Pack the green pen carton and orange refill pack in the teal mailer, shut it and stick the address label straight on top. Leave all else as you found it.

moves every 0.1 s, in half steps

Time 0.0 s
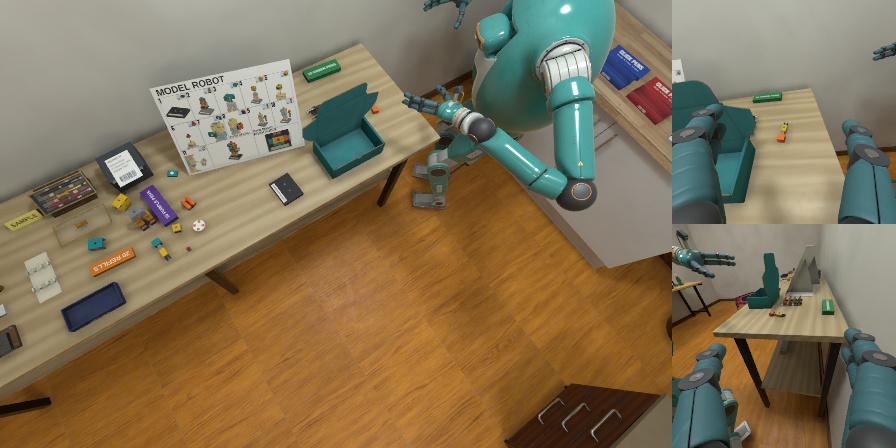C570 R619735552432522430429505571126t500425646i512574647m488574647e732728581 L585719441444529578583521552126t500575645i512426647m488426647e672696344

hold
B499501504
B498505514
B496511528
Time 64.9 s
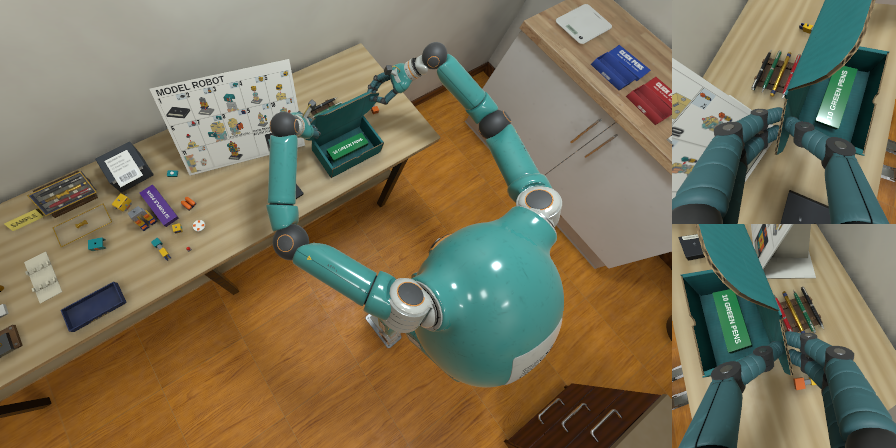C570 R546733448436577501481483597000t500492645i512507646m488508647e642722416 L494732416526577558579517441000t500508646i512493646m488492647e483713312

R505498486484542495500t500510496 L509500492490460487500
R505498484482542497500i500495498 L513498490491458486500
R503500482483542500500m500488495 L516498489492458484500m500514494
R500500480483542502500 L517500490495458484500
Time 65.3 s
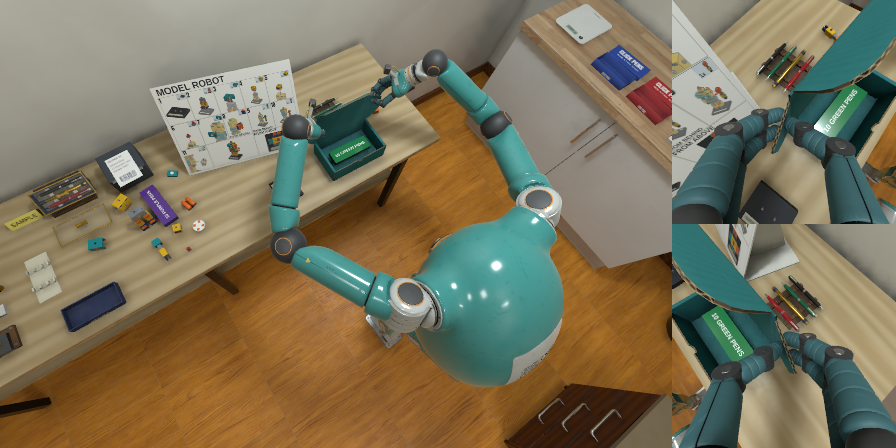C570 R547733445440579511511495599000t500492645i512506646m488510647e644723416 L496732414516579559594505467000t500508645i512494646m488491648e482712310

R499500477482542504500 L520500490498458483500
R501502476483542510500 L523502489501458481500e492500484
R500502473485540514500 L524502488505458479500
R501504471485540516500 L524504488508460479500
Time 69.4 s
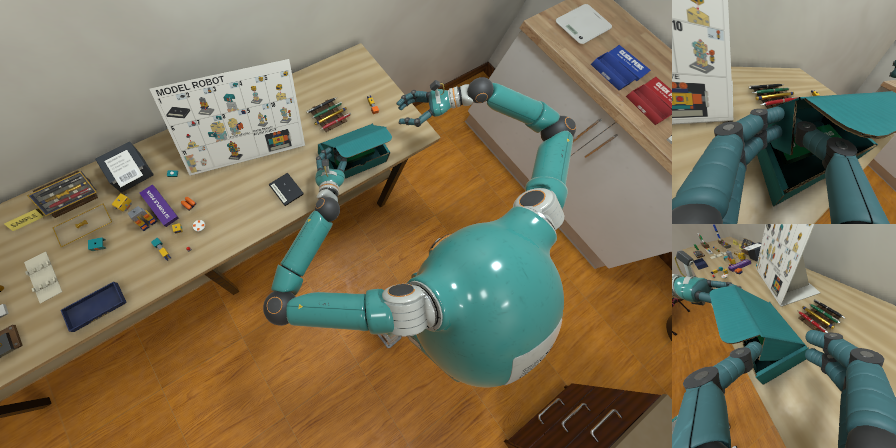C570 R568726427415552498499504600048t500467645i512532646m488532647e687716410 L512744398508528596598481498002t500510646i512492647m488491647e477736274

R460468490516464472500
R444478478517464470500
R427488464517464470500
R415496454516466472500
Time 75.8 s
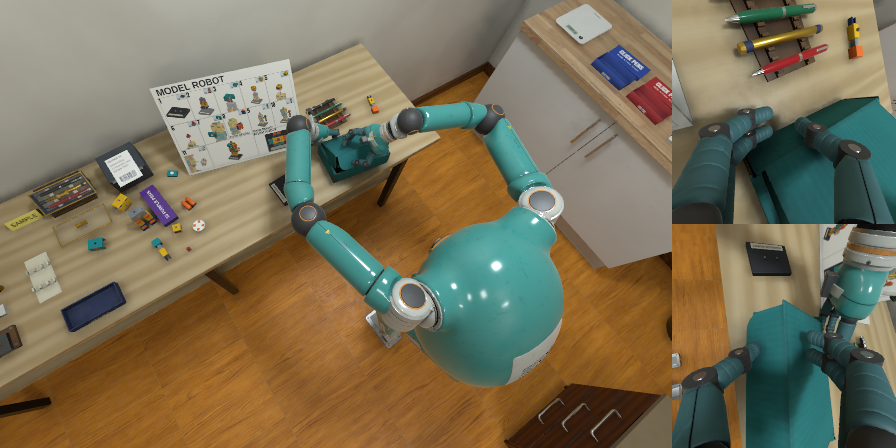C570 R527743399439579505460464584050t500465645i512532646m488532647e633715416 L510762426541581542588453504024t500521645i512480647m488480647e495712328

R492522521497502498500t500502500
R492518521491502496500t500503500 L500500500t500501500
R491514518491500496500
R494512515492500497500t500504500
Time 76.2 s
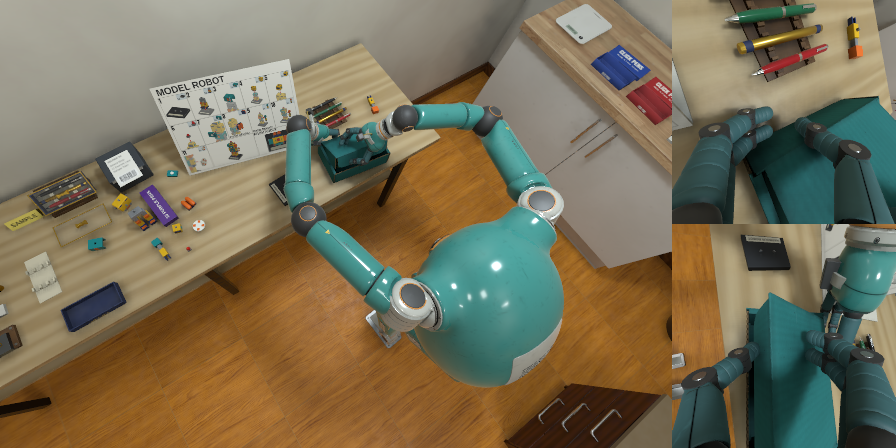C570 R526746402441581501460469586050t500465645i512532646m488532647e632717415 L510762426541581541588453504024t500521645i512480647m488480647e495712328

hold
hold
R498502506t500505500
hold
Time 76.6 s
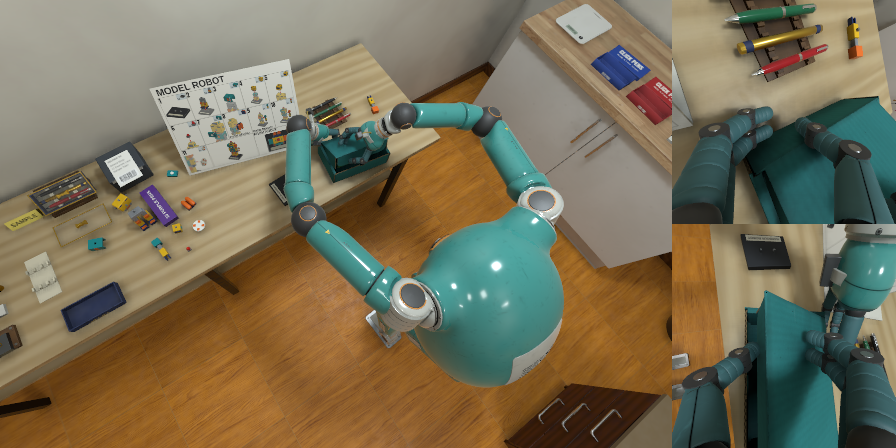C570 R526747403441581500459471587049t500465646i512532646m488532647e632717415 L510762426541581542588453504024t500521645i512480647m488480647e495712328

Rt500505500
hold
Rt500505500
Lt500502500
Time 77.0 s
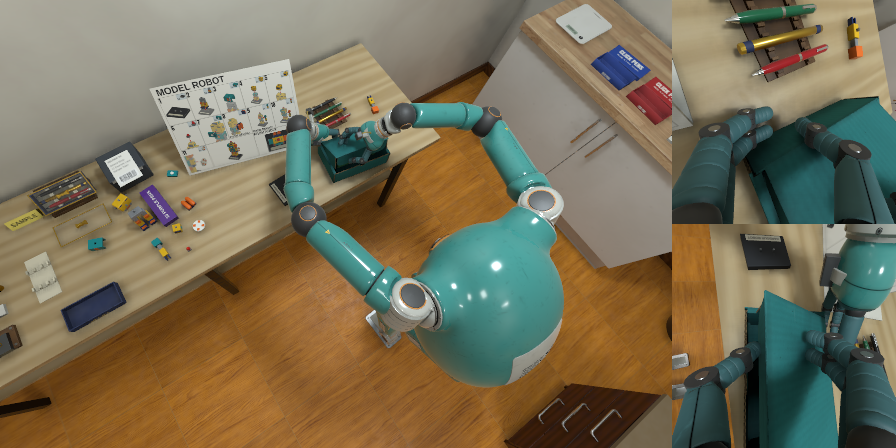C570 R526747403441581500459471587048t500466646i512532646m488532647e632717415 L510762426541581542588453504024t500521645i512480647m488480647e495712328

hold
hold
Rt500504499
hold
R498502506498500499500
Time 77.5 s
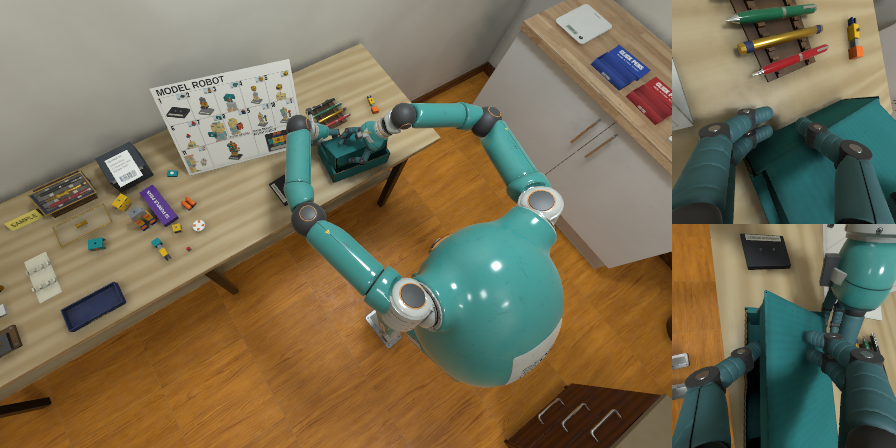C570 R526747403441581500459471587047t500467646i512532646m488532647e632717415 L510762426541581542588453504024t500521645i512480647m488480647e495712328

R496504509495500496500
R496508512492502494500e491494498 Lt500501501
R495510514488502493500e491496498
R495514514489500494500
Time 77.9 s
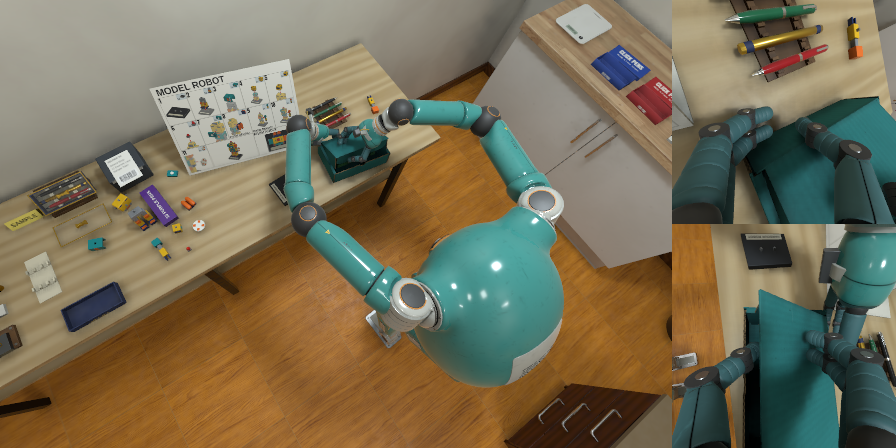C570 R525748404444583495459478588048t500467646i512532646m488533647e630716415 L510762426541581542588453504024t500521646i512480647m488480647e495712328

R496518512491500496500
R498520506497502498500
R502522501502502501500m500497500 Lt500501500
R502524497508500503500m500496500
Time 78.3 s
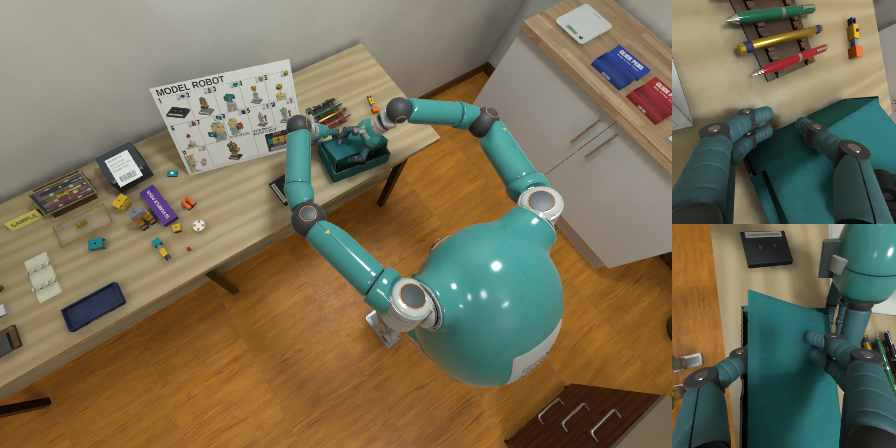C570 R525749404444583493459479589050t500466646i512532646m488535646e630718415 L510762426541581542588453504024t500521646i512480647m488480647e495712328

R504524495510500503500t500504499m500498500
R505522494509502502500t500505499i500497500m500496500 Lt500501500
R504520495504502501500
hold
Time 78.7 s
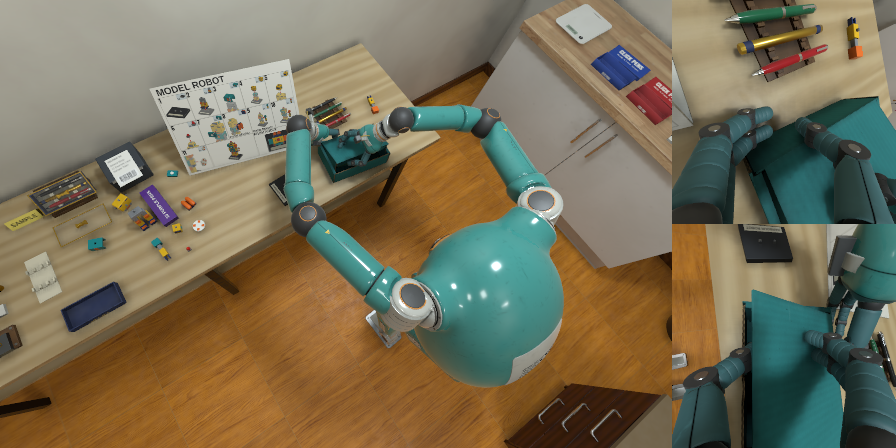C570 R526752403441581500460470587051t500466645i512530646m488539646e632719415 L510762426541581542588453504024t500521646i512480647m488480647e495712328

R502512501498500499500
hold
hold
R500512503484502491500
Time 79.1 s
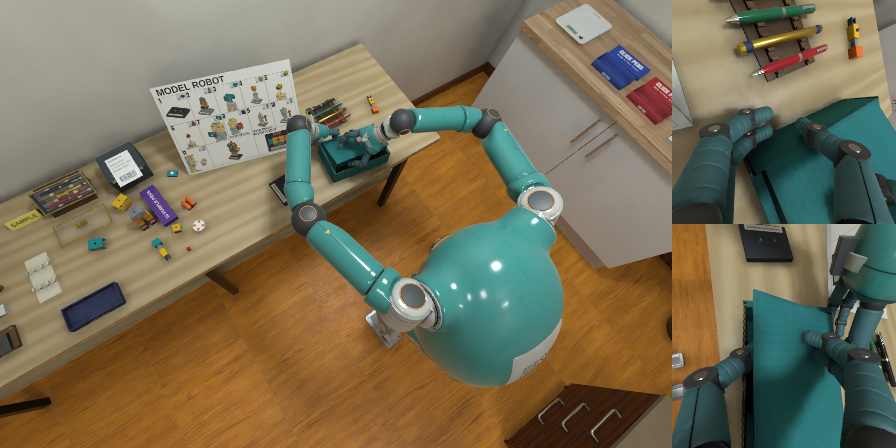C570 R526752403441581501459469586050t500466645i512529646m488539646e633719415 L510762426541581542588453504024t500521646i512480647m488480647e495712328

R502512501475502487500t500502500i500502500m500495500
R502516497474502485500t500494500i500510500m500500501 Lt500501500
R504520495477502488500t500489500i500516500m500504500
R505520494478502489500t500490499i500514500m500504500
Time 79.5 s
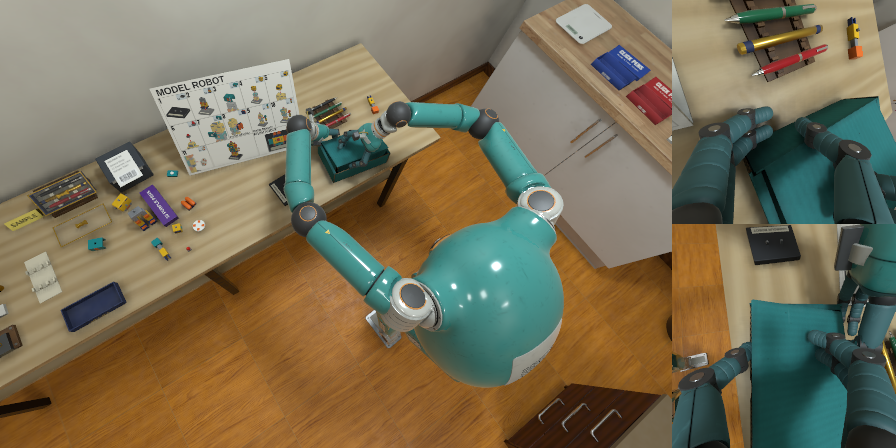C570 R526752401446584490459484590065t500458646i512537647m488544646e630719415 L510762426541581542588453504024t500521645i512480647m488480647e495712328

R504516495480500490500t500493500i500509500
R504512495483500492500t500497500m500501501
R505510494485500494500
R504512495488500493500
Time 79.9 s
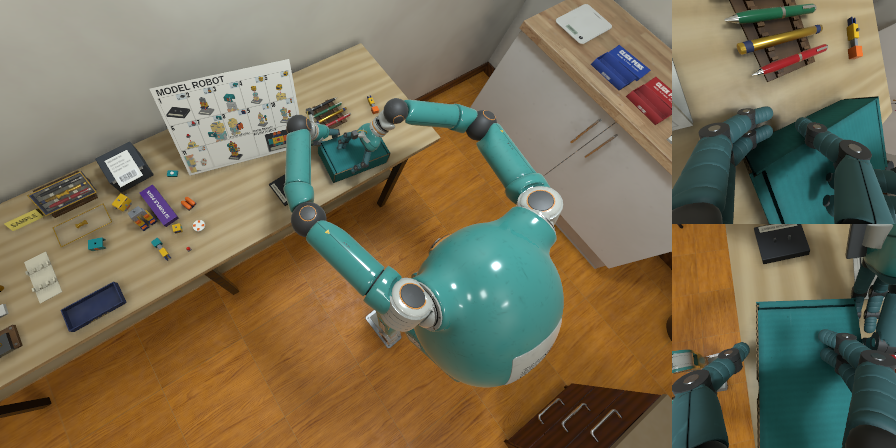C570 R527754400450585481458496591078t500452646i512546647m488550646e629721414 L510762426541581541588453503024t500521645i512480647m488480647e495712328

R501510498489502494500m500496501
R501512498491502496500m500495501
R501512498494500495500m500494501
Rm500493501
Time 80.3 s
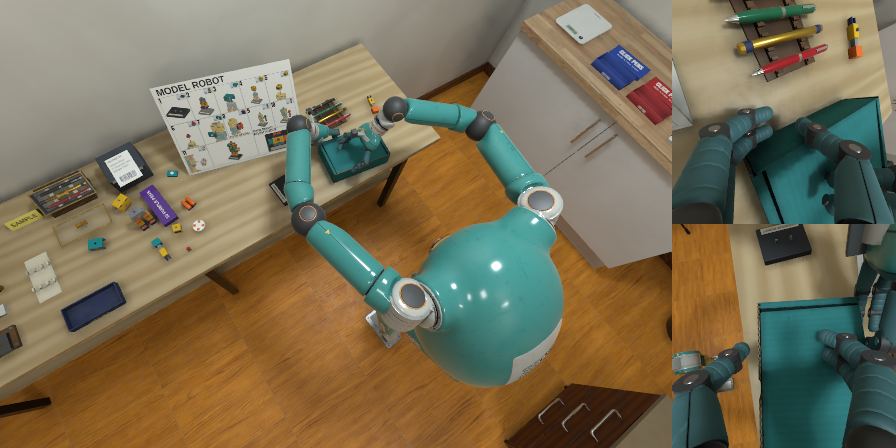C570 R527754400451585479458499591078t500453646i512546647m488550646e629721414 L510762426541581542588453503024t500521645i512480647m488480647e495712328

R502514497494500495500m500492501
Rm500491501
Rm500490501
R504512498t500503500i500496500m500492501 L498500499
R504504498t500511500i500488500m500487500 L493492502
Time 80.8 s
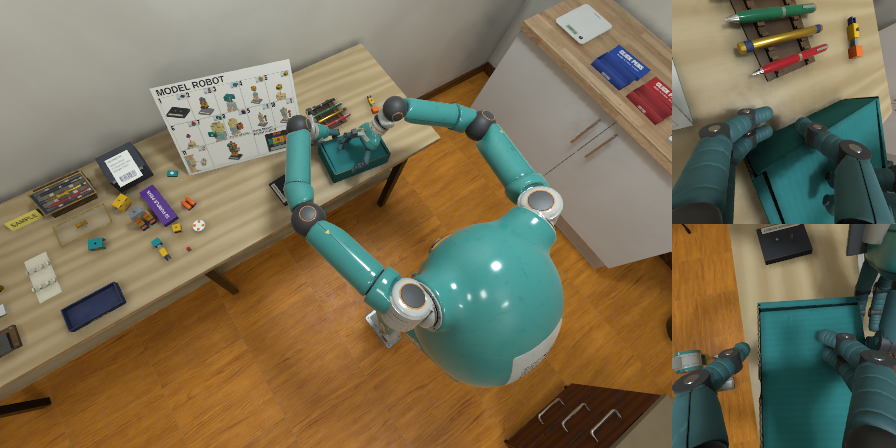C570 R527753400452585478458499591075t500454646i512544647m488550646e629721414 L510762426541581541588453503025t500522646i512480647m488480647e495712328

R506494499i500488500 L485482506
R508478503t500510500i500488500m500488500 L474464505
R511462508497504500500t500511500i500488500m500488500e512474507 L462450494499500502500t500499500
R525458513500508503500t500512500i500490500m500488500 L448444479498502509500
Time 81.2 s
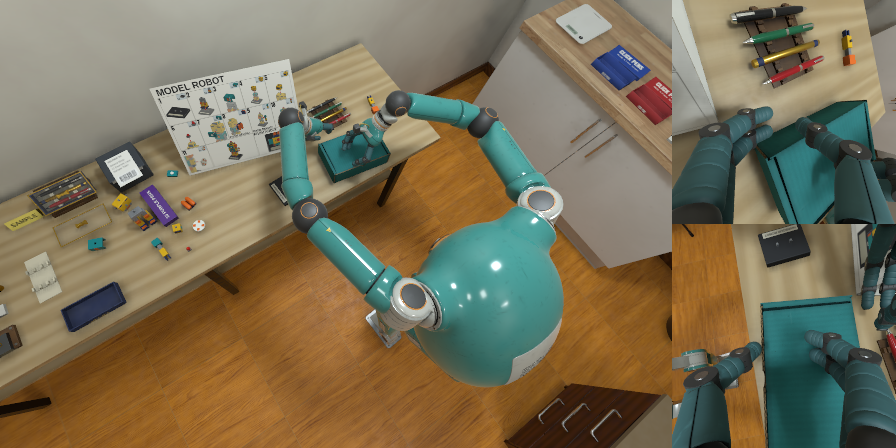C570 R530748401452585478460501592046t500468646i512529647m488534646e630718415 L503754426540582541589455503024t500521646i512480647m488480647e496708329

R542462524503514502500t500505500i500495500m500488500 L437444464497502518500e477452473
R561474538503522502500t500505500i500496500m500495500 L428454449497504528500e465452457
R579480548505530504500i500498500m500495500 L422466437495506536500e461452441
R589486554506536505500t500504499i500497499m500499500 L419478428495506544500
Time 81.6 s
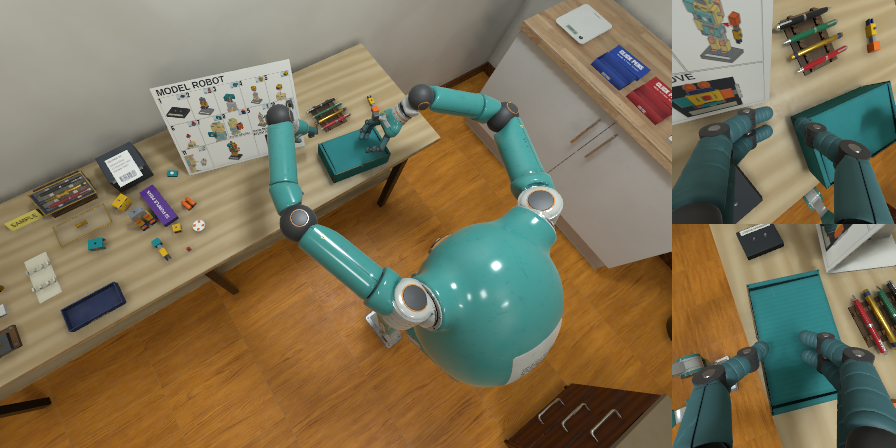C570 R544742410447584491478497598033t500475646i512524647m488526646e644714418 L487745414522590538597476501024t500521645i512480647m488480647e489698320

R594490557508538506500t500505498i500496499m500497499 L418482426495506546500
R594494557506538505500t500501500i500500501m500498500 L417488424494508545500
R593490559506538505500i500501500 L418486426494508545500
R595492560508538506500t500498501 L416486425494506548500
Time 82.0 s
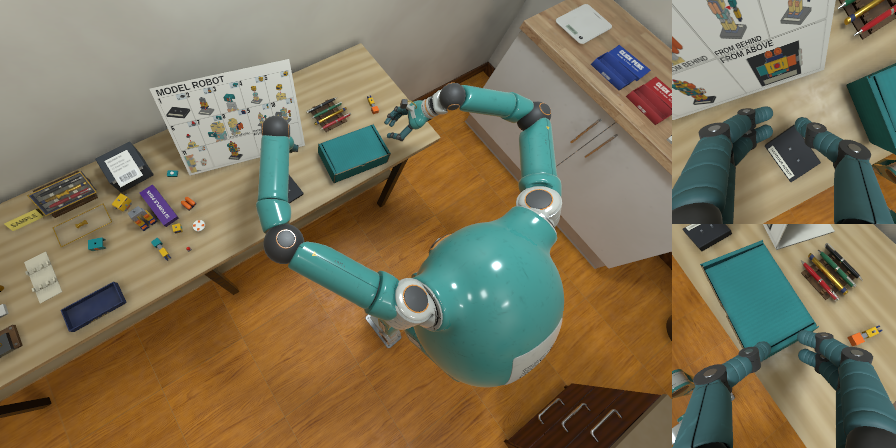C570 R564740423443581512507491599030t500476645i512523647m488524646e668711417 L468742398492594534599511496024t500521645i512480647m488480647e481692305

R593492559508538506500i500501500 L417488424494506548500e480472430
R588492556506536505500 L417488424494506548500
R579492551506534505500 L416488425494506548500
R561494538505526504500 L418488426494506548500
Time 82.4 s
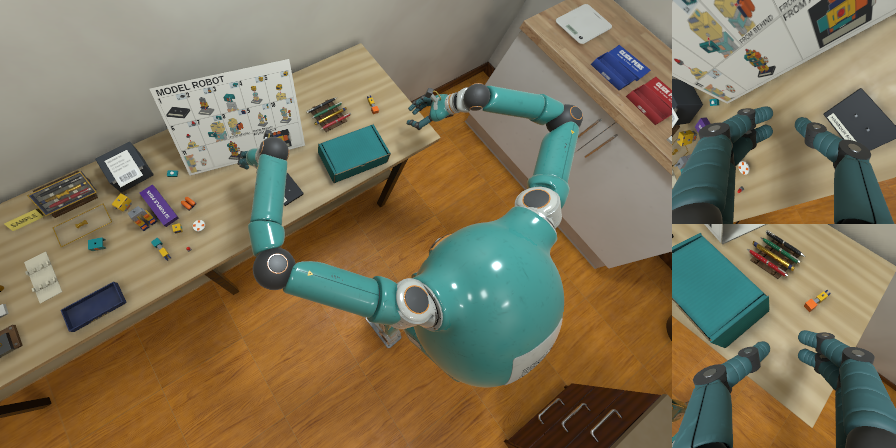C570 R582739435445578531533487593031t500476646i512524647m488523646e687705410 L449739381460586532589545490024t500521645i512480647m488480647e477687289

R543496527503518502500 L419488425494508545500
R524500515 L417488424494508545500
R506500505 L416490425494506548500e497498430
Re500494500 L416490425494506548500e500500433
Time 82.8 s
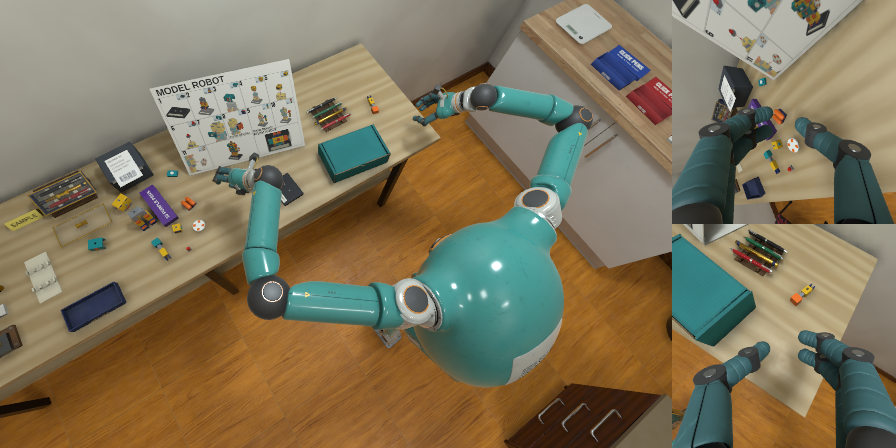C570 R587738438446577534538486591031t500476646i512524647m488523646e692703408 L430736365434568532567572484024t500521645i512480647m488480647e475687274

L418490426495506546500e502506434
L416494425495506546500e503510435
L421498429495506544500e504510444
L434508441495506536500
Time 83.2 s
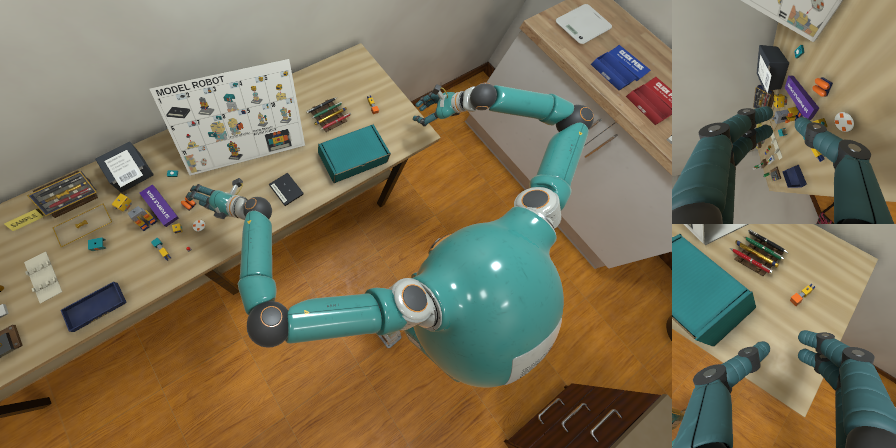C570 R587738438446577534538486591031t500476646i512524647m488523646e692702408 L413735349417545533540589478024t500521645i512480647m488480647e476689260

L447518453497504530500
L465526469499502522500
L482528484499502512500
L494518495
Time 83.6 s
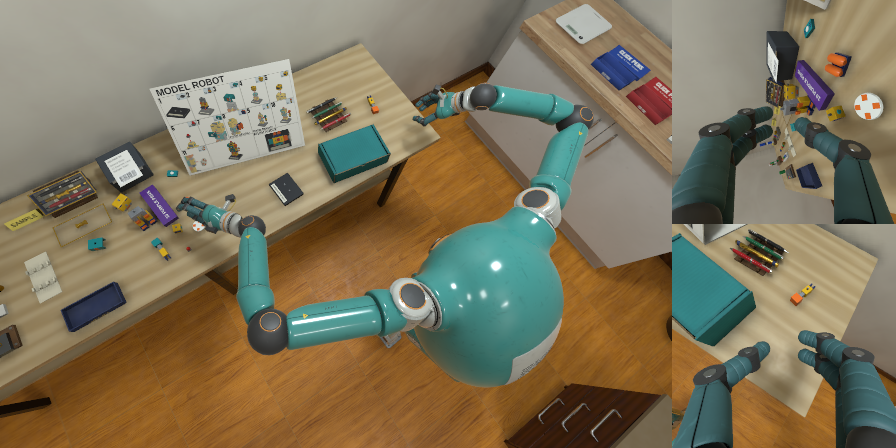C570 R587738438446577534538486591031t500476646i512524647m488523646e692702408 L406740343413534535527593476024t500521645i512480647m488480647e476691256

hold
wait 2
B500501499
B501504498
B501509496
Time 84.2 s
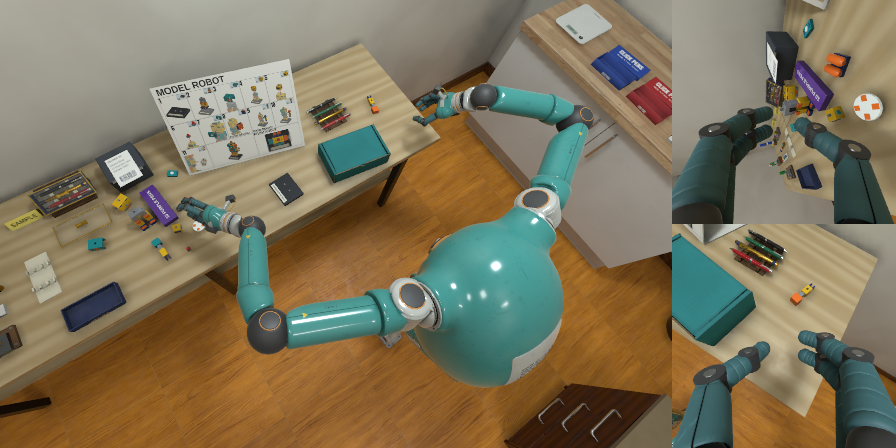C570 R587738438446577534539486591031t500476646i512524647m488523646e691702407 L406740344413534535527593476024t500521645i512480647m488480647e475691257

B502514493
B503519491
B504522489
B504526487
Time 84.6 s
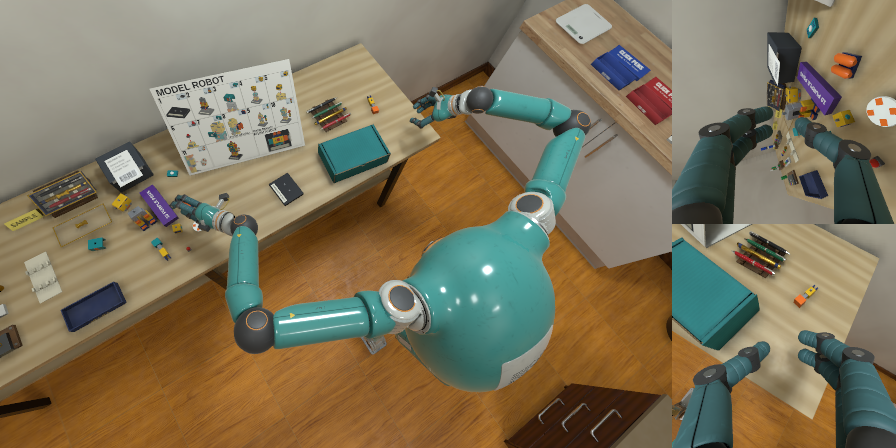C570 R584738435447577536541486590031t500476646i512524647m488523646e688702402 L400740346414534537526593475024t500521645i512480647m488480647e468691257

B504529486
B505532484
B506534483
B506536482
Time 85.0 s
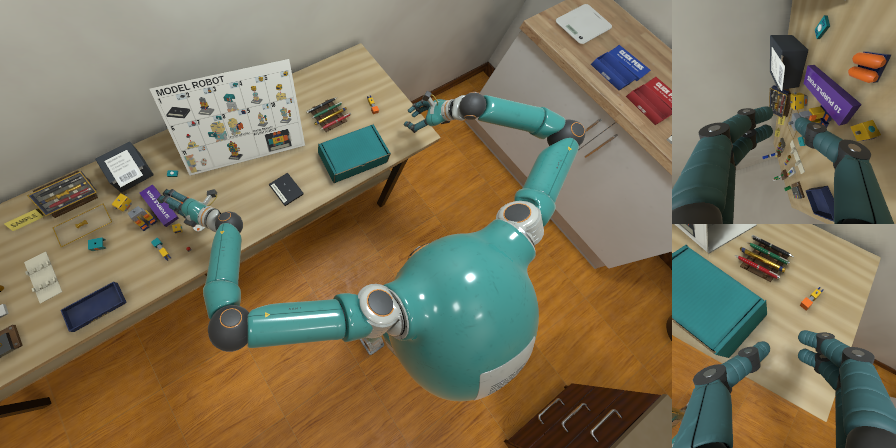C570 R578738431449577538545486588031t500476646i512524647m488523646e680702393 L391740350415534541525593474024t500521645i512480647m488480647e454691258

R499500502 B506537482
B506537482
B506537482
B506537482
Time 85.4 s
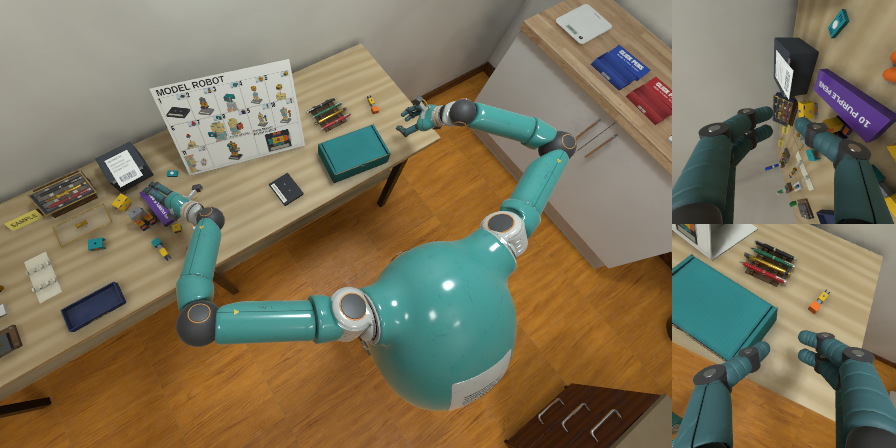C570 R571738426451577541550486586031t500476646i512524647m488523646e671702382 L380740356418534546524593473024t500521645i512480647m488480647e438691261

B505535483
B505533484
B505530485
B504527486
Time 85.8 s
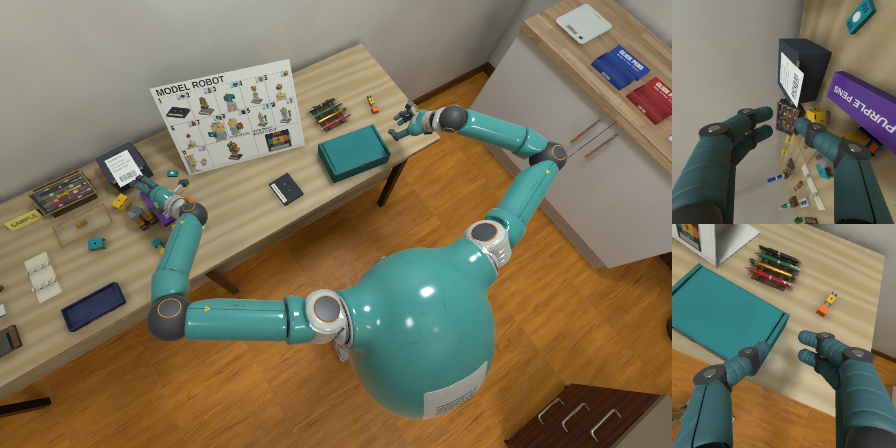C570 R565738422453577543554486583031t500476646i512524647m488523646e662702374 L370740361420534550522593472024t500521645i512480647m488480647e423691264

B504524488
B503520491
B502515493
B501510494
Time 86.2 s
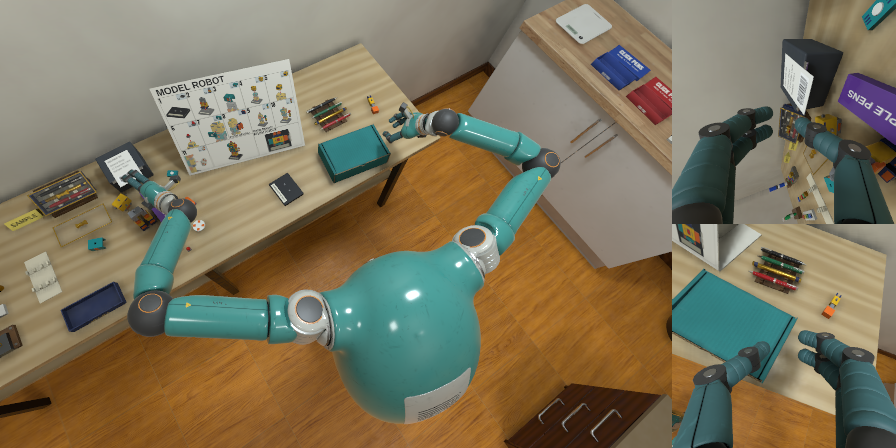C570 R560738420455577545557486581031t500476646i512524647m488523646e657702368 L364740365422534552522593471024t500521645i512480647m488480647e414691266

B501506496
hold
hold
hold
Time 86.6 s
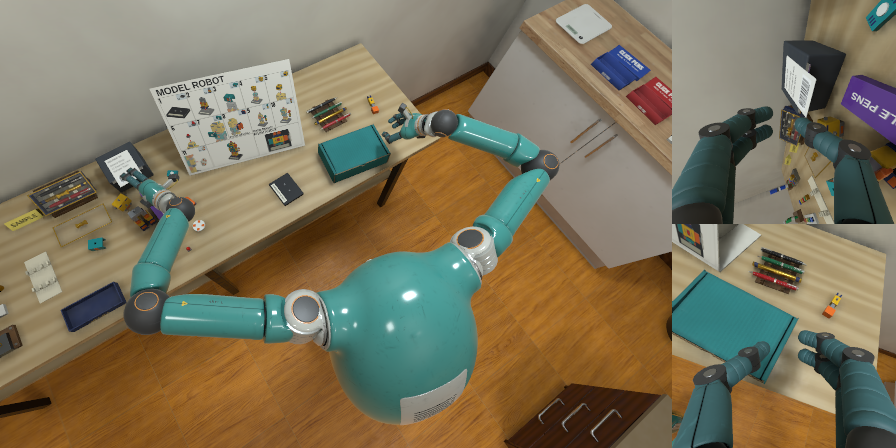C570 R560738420455577545557486581031t500476646i512524647m488523646e656702367 L363740366422534553521593471024t500521645i512480647m488480647e413691266

hold
hold
L496514498502500501500
L493528497504502502500
